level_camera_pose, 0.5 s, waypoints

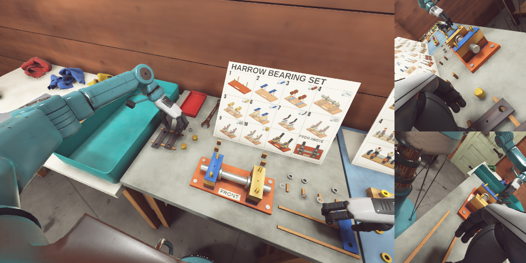R 375 485 111, 0 100 0, -94 0 33, 45, tips 15 17 124, 21 77 125, 4 77 125. L -93 499 457, 1 100 0, -94 0 35, 39, tips 15 -20 125, 21 -74 126, 4 -74 125. Base. Camera 565, 0 75 66, 100 0 0
R594621278500600500406500533045t500500500i500500500m500500500 L477625364501600500406500535039t500500500i500500500m500500500 B500500500

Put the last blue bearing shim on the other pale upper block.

R606625272500600499406500533045 Li500501500
